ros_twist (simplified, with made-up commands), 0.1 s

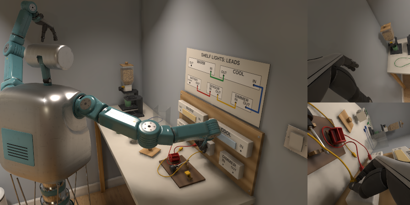R 300 -732 81, 34 -26 -90, 61 79 0, 0, tips 22 38 123, 16 59 126, 7 45 62. L 478 344 585, 0 0 -100, -100 0 0, 96, tips 15 12 123, 21 -106 124, 4 -106 125. Base. Camera -744 -841 706, 88 32 -34, 34 -94 0

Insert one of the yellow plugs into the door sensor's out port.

right_twist: {linear: {x: -0.028, y: 0.021, z: -0.006}, angular: {x: 0.01, y: 0.01, z: -0.53}}
right_gripper: {position: 0.000}
right_thumb: {thumb_x: 0.000, thumb_y: 0.000, thumb_z: 0.000}
right_index: {index_x: 0.000, index_y: 0.000, index_z: 0.000}
right_middle: {middle_x: 0.000, middle_y: 0.000, middle_z: 0.000}
left_twist: {linear: {x: 0.000, y: 0.000, z: 0.000}, angular: {x: 0.00, y: 0.00, z: 0.00}}
left_gripper: {position: 0.096}
left_thumb: {thumb_x: 0.000, thumb_y: 0.000, thumb_z: 0.000}
left_index: {index_x: 0.000, index_y: 0.000, index_z: 0.000}
left_middle: {middle_x: 0.000, middle_y: 0.000, middle_z: 0.000}
cmd_vel: {linear: {x: 0.000, y: 0.000}, angular: {z: 0.00}}
